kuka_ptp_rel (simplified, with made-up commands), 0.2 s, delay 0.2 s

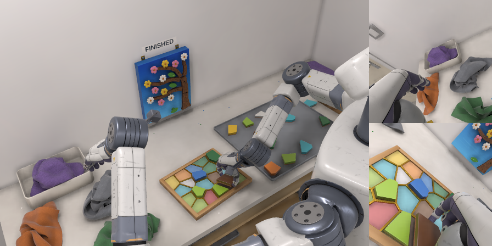R joints 74 33 -112 120 26 -85 114, 450 -102 54, 0 0 -100, 98 -21 0, 34, tips 15 12 124, 15 76 125, 6 45 62, -10 43 56, -22 42 51. L joints 67 53 -40 110 59 -97 40, 565 284 358, 0 0 -100, -100 0 0, 96, tips 15 12 123, 21 -106 124, 4 -106 125, -12 -107 122, -28 -104 102. Torso joints 747. Base. Camera 13 650 1028, 49 -59 -63, -79 -61 -5

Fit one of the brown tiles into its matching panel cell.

R: PTP_REL {A1 -0.28, A2 -0.02, A3 -0.14, A4 -0.45, A5 -0.34, A6 0.39, A7 0.00}
R: GRIP(18.8)
L: PTP_REL {A1 0.05, A2 -0.05, A3 -0.02, A4 0.04, A5 -0.02, A6 -0.08, A7 0.06}
